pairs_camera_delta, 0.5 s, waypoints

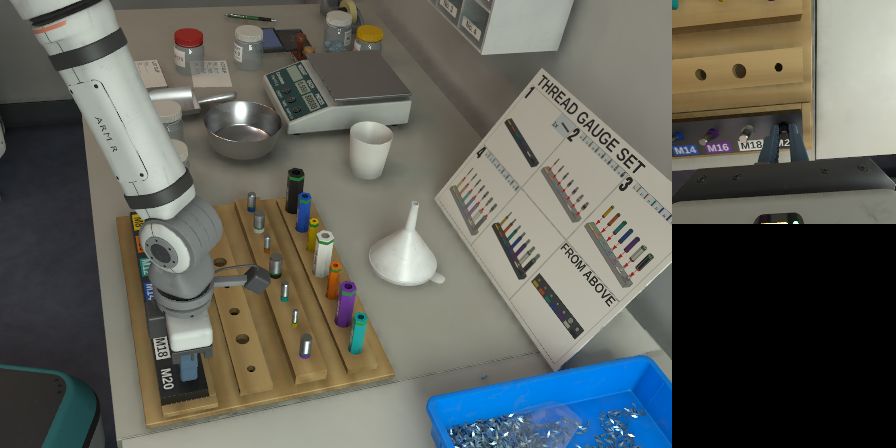R -191 181 902, -11 77 63, 31 63 -71, 13. Base. Camera 782, 10 -77 -63

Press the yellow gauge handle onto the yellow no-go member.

position x=+0 y=+0 z=+0 rotation rx=+0.1 ry=+0.4 rz=+0.4 grip=+14
